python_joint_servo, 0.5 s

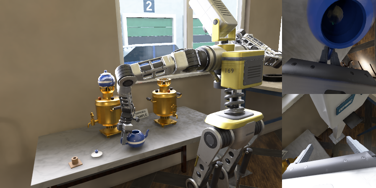R joints -10 77 48 122 -111 107 45, 361 -484 462, 48 -29 -83, -52 -86 0, 110. L joints 68 73 -115 93 -117 51 -54, 333 470 47, 1 22 -98, -100 3 0, 10. Torso joints 453. Base. Camera -643 836 565, 87 -45 -22, -47 -88 -6
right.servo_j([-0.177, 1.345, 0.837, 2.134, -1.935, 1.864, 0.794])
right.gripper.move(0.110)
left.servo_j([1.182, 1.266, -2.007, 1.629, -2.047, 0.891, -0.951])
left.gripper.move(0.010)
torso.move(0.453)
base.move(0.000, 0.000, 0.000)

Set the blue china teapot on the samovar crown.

right.servo_j([-0.177, 1.344, 0.838, 2.134, -1.936, 1.864, 0.793])
left.servo_j([1.247, 1.349, -1.966, 1.723, -2.015, 0.987, -1.003])
left.gripper.move(0.000)
